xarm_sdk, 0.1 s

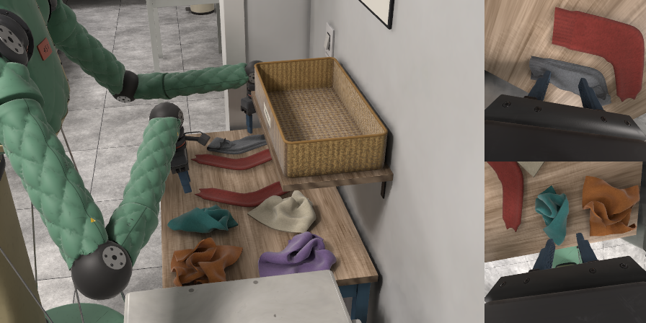R 484 -143 961, 17 0 -98, 2 -100 0, 42. L 753 338 860, -1 0 -100, -90 -43 1, 55. Base. Camera 495 -1550 1871, 9 85 -52, 99 -12 -3
right.set_servo_cartesian([484.3, -143.5, 960.8, 179.8, -9.9, 0.9])
right.set_gripper_position(328)
left.set_servo_cartesian([753.3, 338.5, 859.7, 179.6, 0.1, -64.2])
left.set_gripper_position(423)
base.move(0.0, 0.0, 0.0)

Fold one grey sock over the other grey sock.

right.set_servo_cartesian([484.2, -143.4, 960.9, 179.7, -10.0, 0.9])
left.set_servo_cartesian([776.9, 352.5, 848.8, 179.9, 0.0, -64.2])
